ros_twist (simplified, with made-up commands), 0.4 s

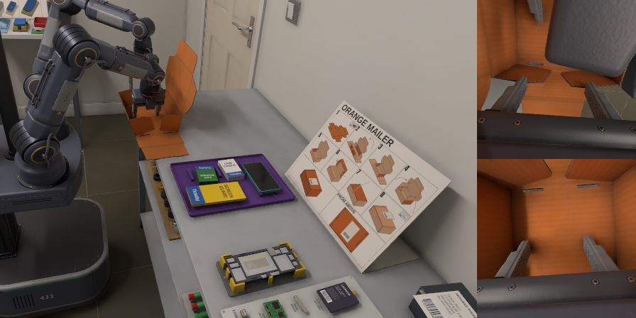R 421 20 798, -3 43 -90, 100 8 0, 75. L 425 114 870, -2 -1 -100, -100 -6 2, 82. Base. Camera 228 -1300 1479, 35 76 -54, 93 -34 12

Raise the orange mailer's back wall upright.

right_twist: {linear: {x: -0.003, y: -0.004, z: 0.019}, angular: {x: 0.01, y: 0.00, z: -0.01}}
right_gripper: {position: 0.069}
left_twist: {linear: {x: 0.005, y: -0.036, z: 0.000}, angular: {x: 0.00, y: -0.03, z: 0.01}}
left_gripper: {position: 0.080}
cmd_vel: {linear: {x: 0.000, y: 0.000}, angular: {z: 0.000}}
